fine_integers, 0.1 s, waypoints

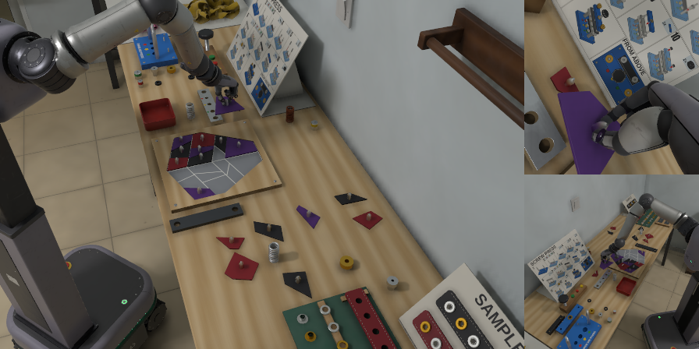R 533 -309 69, 0 1 -100, 92 -39 0, 2, tips 13 29 105, 13 50 106, 6 37 58, -8 35 51. Base. Camera -548 -1106 1002, 62 39 -68, 52 -85 -1
53322,-30877,6932,-26131,-17308,-91,160,1261,2950,10475,1299,5023,10590,562,3716,5829,-841,3495,5118,0,0,0

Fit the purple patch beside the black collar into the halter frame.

47898,-39547,6900,-29853,-9589,6,58,1275,3359,10372,1340,4621,10477,559,3718,5754,-839,3493,5127,-13,-36,-5
